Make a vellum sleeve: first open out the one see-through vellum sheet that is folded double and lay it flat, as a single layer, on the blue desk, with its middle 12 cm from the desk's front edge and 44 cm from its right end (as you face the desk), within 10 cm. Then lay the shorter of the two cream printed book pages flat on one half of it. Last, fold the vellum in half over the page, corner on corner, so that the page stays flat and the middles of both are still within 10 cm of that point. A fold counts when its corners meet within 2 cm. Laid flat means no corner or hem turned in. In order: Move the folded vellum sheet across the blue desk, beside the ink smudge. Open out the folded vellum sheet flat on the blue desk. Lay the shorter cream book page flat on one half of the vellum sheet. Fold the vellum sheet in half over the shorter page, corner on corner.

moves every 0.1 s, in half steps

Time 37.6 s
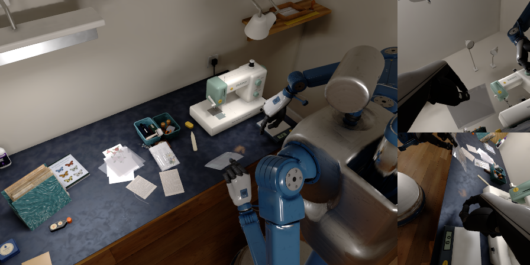C545 R607804573525597504405525483000t546611634i541656672m508557591r486553584l469554577e725705580 L541800502463503593502600497000t521440678i523421679m509436589r485439579l469441572e572796339

L597508565
L593518561
R499498499 L587526558
L580532553
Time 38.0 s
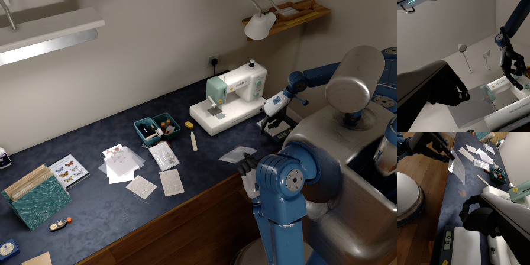C545 R607804573524597504405525483000t546611634i541656672m508557591r486553584l469554577e725705580 L561804516464503593501600497000t521440678i523421679m509436589r485439579l469441572e582801350

L577540551
L573544549
L569546545e515524555
L556544535e489526547
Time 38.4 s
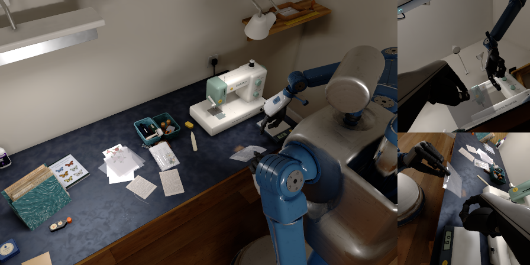C545 R607804573524597504405524483000t546611634i541656672m508557591r486553584l469554577e725705580 L575813526464503593501600498000t521440678i523421679m509436589r485439579l469441572e589805362

L537548520e478522535
L520546509
L510548502
L504546499
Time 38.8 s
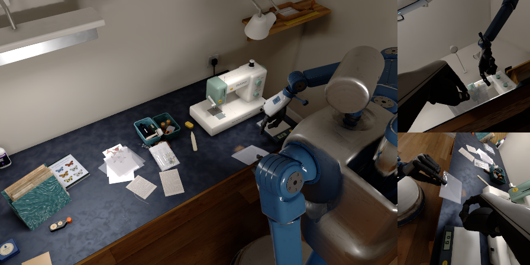C545 R607804573524597504405524483000t546611634i541656672m508557591r486553584l469554577e725706580 L579823528465503594501600497000t521440678i523421679m509436589r485439579l469441572e587808368

L503546497
L500536497
hold
L499504499
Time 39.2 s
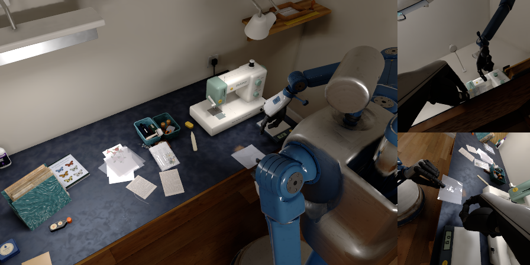C545 R607804573524597504405524483000t546611634i541656672m508557591r486553584l469554577e725706580 L579829528465503594501600497000t521440678i523421679m509436589r485439579l469441572e586809370

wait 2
L500498497
hold
R499496496
hold
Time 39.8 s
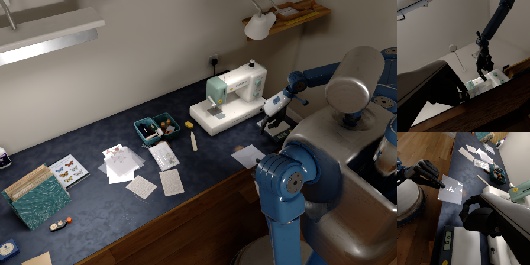C545 R607804573524597504405524483000t546611634i541656672m508557591r486553584l469554577e725706580 L580829528465503594501600497000t521440678i523421679m509436589r485439579l469441572e586809370

hold
R497498497
hold
hold
Lt501488496i502512496m500500501r500500501l500500501
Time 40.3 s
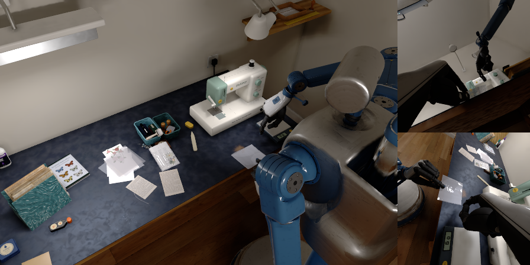C545 R607804573524597504405525483000t546611634i541656672m508557591r486553584l469554577e725706580 L579829528465503594501600497000t521440678i523421679m509436589r485439579l469441572e586809370

Lt501499498i501504497m500499505r501503504l501500504
Lt500510499i499494499m500504510r500501507l501503509
Lt500515499i499491499m499502513r500502508l501503510
Lt500515500i499490500
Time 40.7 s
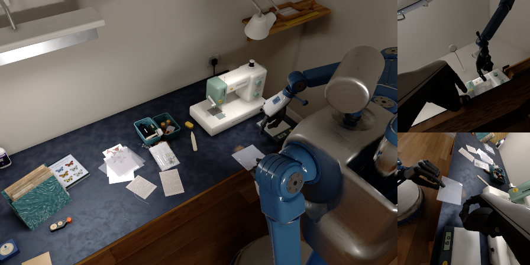C545 R607804573524597504405524483000t546611634i541656672m508557591r486553584l469554577e725706580 L580829528465503594501600497003t521451676i522415678m509438602r486442588l469444582e586809370

Lt500508500m500499506r500500503l501501504
Lt500502500i500498500r500500503
Lr500500503
Lr500500503
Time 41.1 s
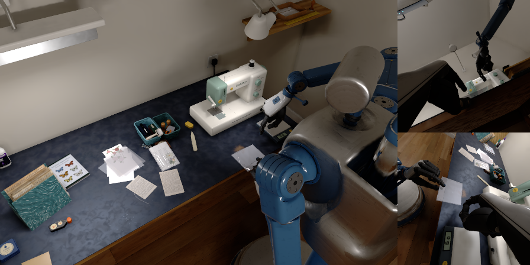C545 R607804573524597504405524483000t546611634i541656672m508557591r486553584l469554577e725706580 L580829528465503594501600497010t521456676i522412678m509438605r486442592l470445584e586809370

Lr500501502
Lr500501502
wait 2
L505498479t500504500i499495500
L508496459t500508500i499492500
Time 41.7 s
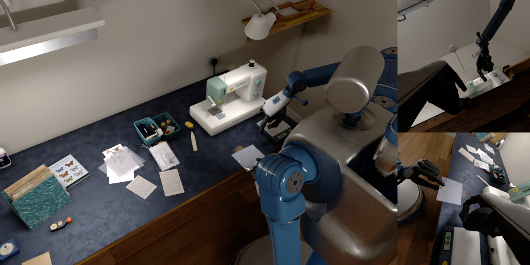C545 R607804573524597504405524483000t546611634i541656672m508557591r486553584l469554577e725706580 L580829525465504594501600497013t521458676i522410678m509438606r486443594l470445584e586809369

L508490445t500511500i499489500
L501476449499500499500t500511500i499489500
L491460462496498499500t500511500i500489500
L479446476494496497500t500511500i500489500
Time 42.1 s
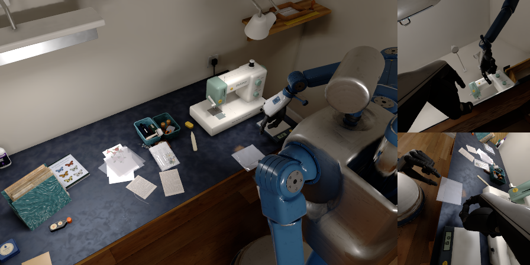C545 R607804573524597504405525483000t546611634i541656672m508557591r486553584l469554577e725706580 L580824517465506593502600494034t521471676i521396678m509438606r486443594l470445584e586805359

L473436484493496496500t500511500i500489500
L473436484493496496500t500511500i500489500
R500498497 L470438487493496498500t500511500i500489500
R500500494 L466444497494494497500t500511500i500489500
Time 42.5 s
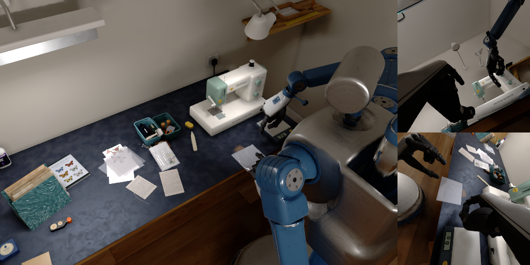C545 R607804573524597504405525483000t546611634i541656672m508557591r486553584l469554577e725706580 L575813515463512592505599489052t521484676i521383678m509438606r486443594l470445584e589800350

R495508480 L459460515t500511500i500490500
R489520466 L457478533500498500500
R484530452 L453490546
R482532447500500503500 L454494547t500501500
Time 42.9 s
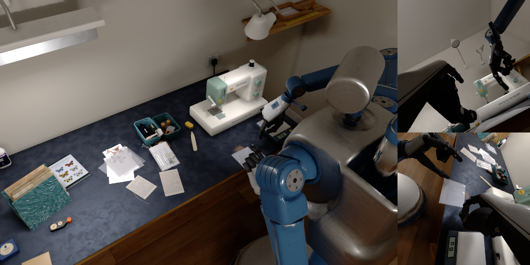C545 R604809566524597504405525483000t546611634i541656672m508557591r486553584l469554577e722708581 L565808522462514591505599487067t521494676i521373678m509438606r486443594l470445584e588801353

R484532443e474514511 L457496545
R485532447 L461500541
R486530455 L470506529
R491528467 L481514518
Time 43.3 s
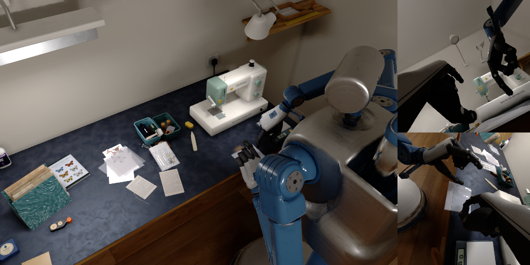C545 R602816557524597504404524483000t546611634i541656672m508557591r486553584l469554577e717711584 L558808530462514591505599487068t521494676i521373678m509438606r486443594l470445584e585806361

R495524483 L493520504
R499524490 L499522499
R500524494 L501516496
R500522497
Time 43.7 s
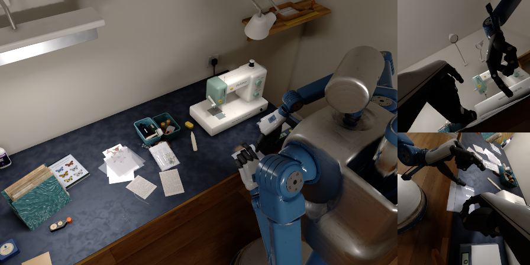C545 R601821556523597504404524483000t546611634i541656672m508557591r486553584l469554577e715714584 L557812530462514591505599487067t521494676i521373678m509438606r486443594l470445584e584807362

R500514497
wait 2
R499496499
hold
L499498499
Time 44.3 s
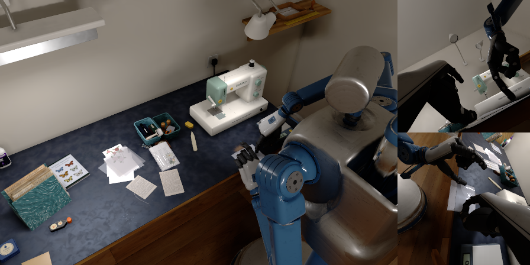C545 R601822556523597504404524483000t546611634i541656672m508557591r486553584l469554577e715715584 L557812530462514591505599487067t521494676i521373678m509438606r486443594l470445584e584807362

hold
L499498499
L499498499
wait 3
R501498499 L501500499
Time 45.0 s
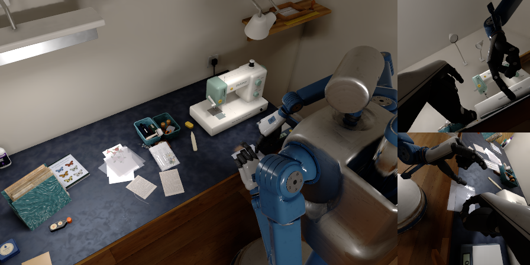C545 R601822556523597504404524483000t546611634i541656672m508557591r486553584l469554577e715715584 L557812530462514591505599487067t521494676i521373678m509438606r486443594l470445584e584807363

R504500501 L504502501
R504502501 L506502503
R503502500 L503502500
R501502499 L501504499
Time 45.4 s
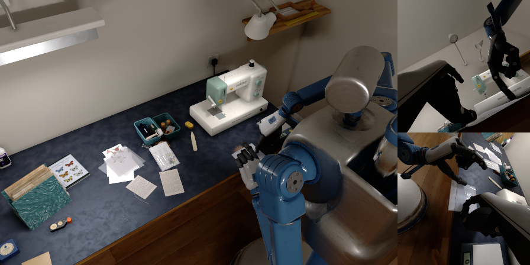C545 R602823556523597504404523483000t546611634i541656672m508557591r486553584l469554577e715715584 L558813531462514591505599487066t521493677i521373678m509438606r486443594l470445584e584807363

R500502497 L500504497
R500502497 L500504497
R500502497 Lt500503500
hold
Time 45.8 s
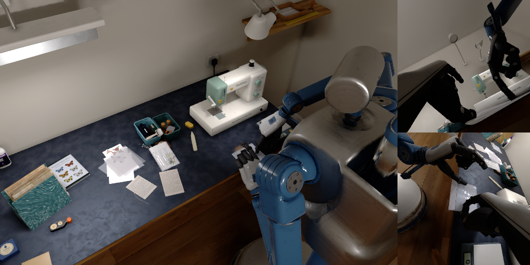C545 R602824556523597504404524483000t546611634i541656672m508557591r486553584l469554577e715715584 L558813531462514591505599487065t521491677i521373678m509438606r486443594l470445584e584807363

Lt500505500
hold
Lt500505499
hold
Lt500505499
R499500499 Lt500506499
Ri501500500 Lt500507499
hold
R500502497 L500504497
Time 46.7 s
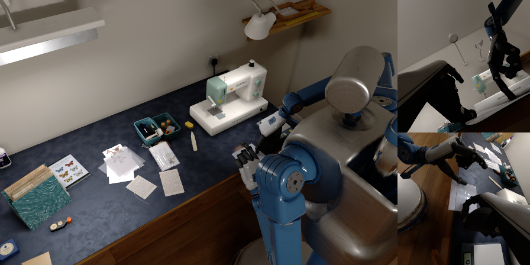C545 R602824556523597504404523483000t546611634i541656672m508557591r486553584l469554577e715716584 L558813531462514591505599487065t522492676i521373678m509438606r486443594l470445584e584807363

L500504497t500508499
hold
R500500497 Lt500509499
L500504497t500509500
Lt500510499
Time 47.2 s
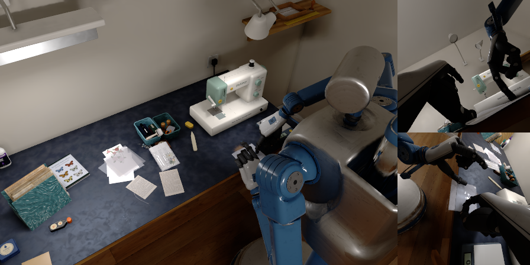C545 R602824556522597504404523483000t546611634i541656672m508557591r486553584l469554577e716716584 L558813531462514591505599487065t522492676i521373678m509438606r486443594l470445584e584807364

Lt500509499
Lt500509499
R499500501 L497504500
R489500514 L489504514
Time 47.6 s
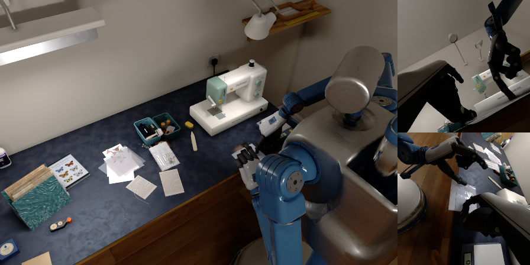C545 R602824556522597504404523483000t546611634i541655672m508557591r486553584l469554577e716716584 L558813531462514591505599487067t521494677i521373678m509438606r486443594l470445584e584807364

R480502525i500501499 L478502527
R474502534 L473502535
R477500531 L477504531t500506499
R487500518i499501500 L486504517
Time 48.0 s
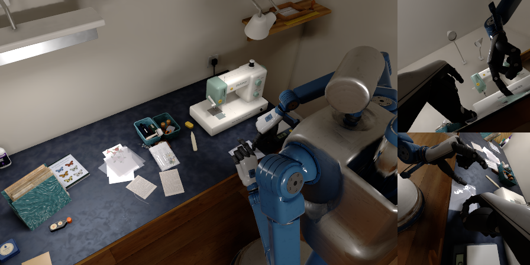C545 R598824562522597504404523483000t546611634i542656672m508557591r486553584l469554577e712716585 L554813537462515591506599487069t521496677i521373678m509438606r486443594l470445584e583809369

Lt500505499
L499502499
Ri499500501
Ri499499501
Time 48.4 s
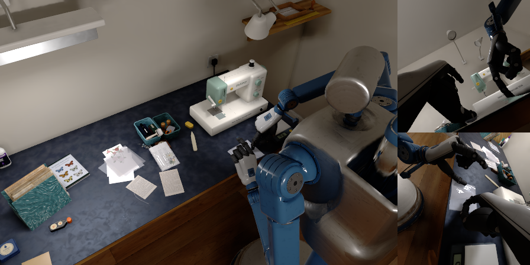C545 R597824563522597504404523483000t546611634i541657672m508557591r486553584l469554577e712716585 L553813538462515591506599487069t521496677i521373678m509438606r486443594l470445584e582810370

Lt500505499
Lt500504499
Ri499499500
hold
R499498499
Lt500505499
hold
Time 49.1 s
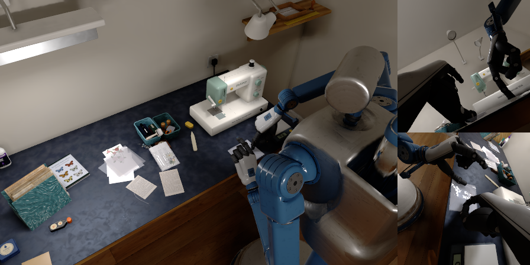C545 R597824563522597504404523483000t546611634i540656672m508557591r486553584l469554577e712715585 L553813538462515591506599487067t521494676i521373678m509438606r486443594l470445584e582810370

R496498496 Lt500505499
R493498493
R490498490
R490498490i501500500
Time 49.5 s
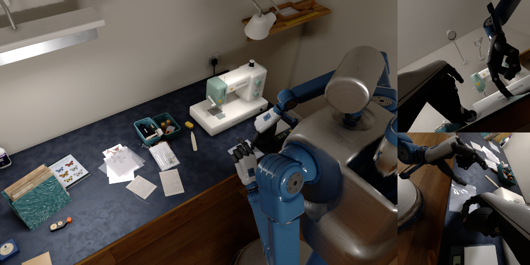C545 R596824562523597504404523483000t546611634i540655673m508557591r486553584l469554577e710716586 L553813538462515591506599487067t521493676i521373678m509438606r486443594l470445584e582810370

R490498490
R490498493
R490500493i501501500 Lt500507500
R490498493
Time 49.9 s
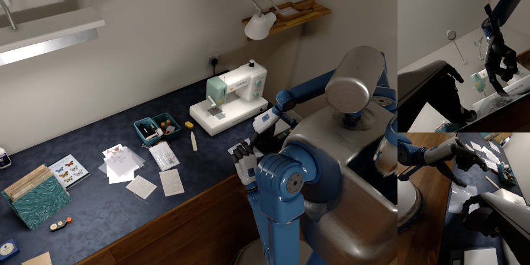C545 R594824561523597504404523483000t546611634i541655673m508557591r486553584l469554577e708716587 L553813538462515591506599487067t521494676i521373678m509438606r486443594l470445584e582810370

R492498491
Lt500505499
R500500497i500501499
R506500500 Lt500504499
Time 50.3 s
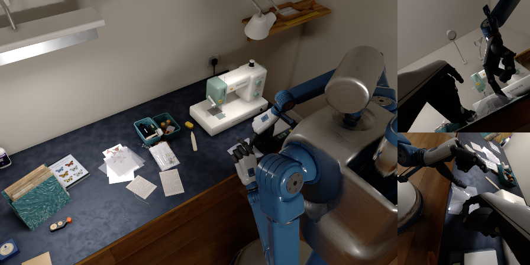C545 R593824560523597504404523483000t546611634i541655673m508557591r486553584l469554577e707717587 L553813538462515591506599487068t521495677i521373678m509438606r486443594l470445584e582810370

R508498503
R508498503
R507498504
hold
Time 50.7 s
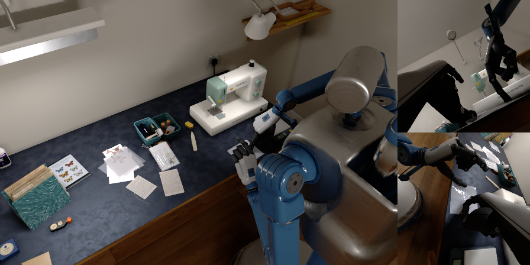C545 R595824561523597504404523483000t546611634i541656672m508557591r486553584l469554577e709716586 L553813538462515591506599487067t521494676i521373678m509438606r486443594l470445584e582810370

R499498499
R494500494
R492500491
R492500491
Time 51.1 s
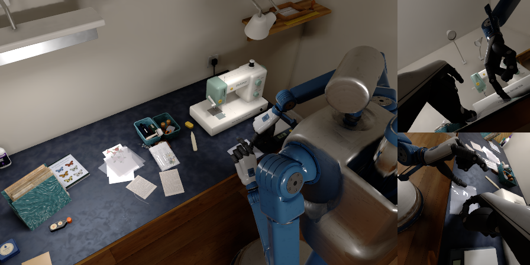C545 R594824561523597504404523483000t546611634i541656672m508557591r486553584l469554577e708717587 L553813538462515591506599487067t521494676i521373678m509438606r486443594l470445584e582810370

R492500491
R494498494
R500498497
R504498501i500500501
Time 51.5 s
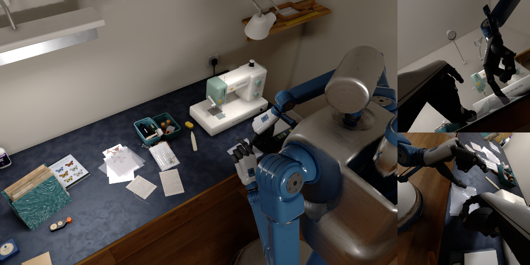C545 R593824560523597504404523483000t546611634i541656672m508557591r486553584l469554577e708717587 L553813538462515591506599487067t521494676i521373678m509438606r486443594l470445584e582810369

R507500504
R507500504
R510500504
Lt500505500
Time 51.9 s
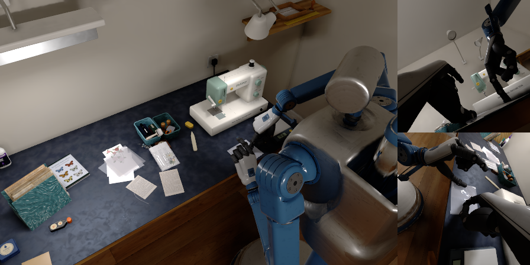C545 R595824561523597504404523483000t546611634i541657672m508557591r486553584l469554577e709717586 L553813538462515591506599487067t521494676i521373678m509438606r486443594l470445584e582810370

R500498497i500498500
R494498494 Lt500504500
R490498493i500498500
R490500493
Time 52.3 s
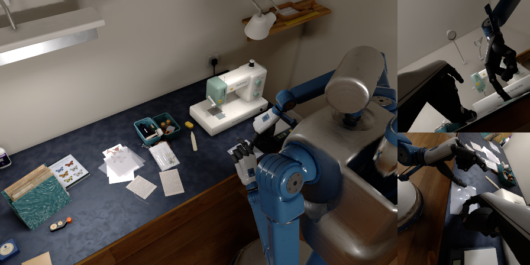C545 R594824561523597504404523483000t546611634i541655673m508557591r486553584l469554577e709717586 L553813538462515591506599487068t521495677i521373678m509438606r486443594l470445584e582810370

R492500491 Lt500503499
R493498493
Ri500502499
hold
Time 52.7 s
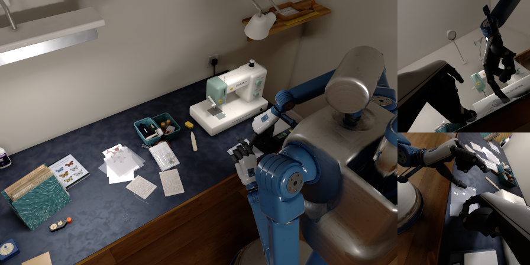C545 R593824560523597504404523483000t546611634i541655672m508557591r486553584l469554577e707717587 L553813538462514591506599487067t521494676i521373678m509438606r486443594l470445584e582810370

Ri500502500
hold
R500498497
hold
hold
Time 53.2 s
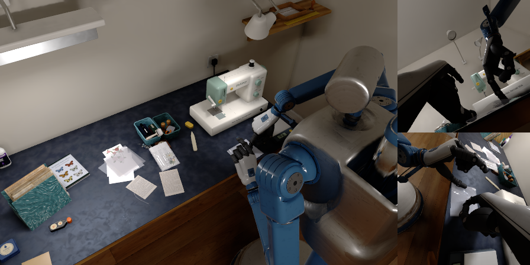C545 R593824560523597504404523483000t546611634i541656673m508557591r486553584l469554577e707717587 L553813538462514591506599487067t521494676i521373678m509438606r486443594l470445584e582810370

R503496503
R510494513
R517496520 Lt500505500
R518500521
